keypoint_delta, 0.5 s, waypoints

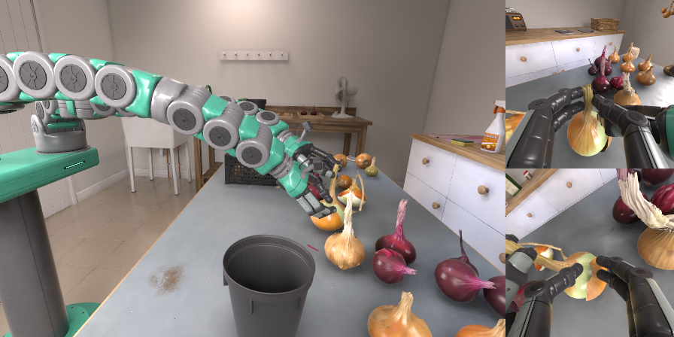R 188 265 586, 76 64 12, -22 42 -88, 18, tips 0 -18 146, 12 17 146, -12 17 146. L 205 197 632, 68 37 -63, -68 0 -73, 8, tips 0 10 145, 12 -15 146, -12 -14 146. Camera 347, 0 29 96, 100 -2 0

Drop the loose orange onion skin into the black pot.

R498520485t500500500i500500501m500500501 L500500500506500505495500494t500492497i500507498m500506498
